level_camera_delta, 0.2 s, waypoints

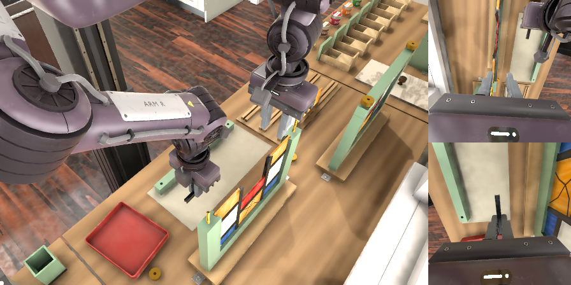R -41 664 396, 0 100 0, 76 0 -65, 8. L 120 470 425, 0 100 0, -76 0 65, 28. Base. Camera 766, 0 77 63, 100 0 0

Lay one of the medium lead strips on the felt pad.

R487544505500500500492 L480512461499500500500 B500500500
